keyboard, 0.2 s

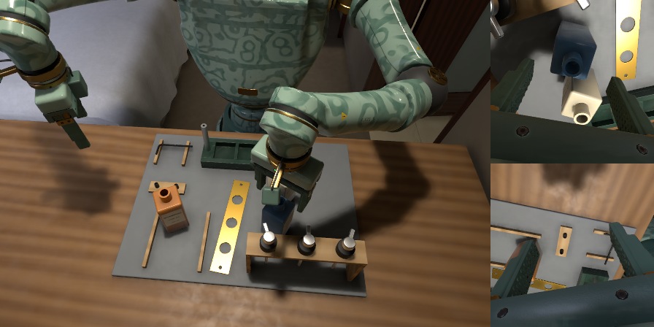R -329 460 417, 0 100 -1, -34 1 94, 76. L 61 522 298, 0 100 1, -83 0 56, 78. Base. Camera 695, -1 82 58, 100 1 0

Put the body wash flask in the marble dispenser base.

L> f6
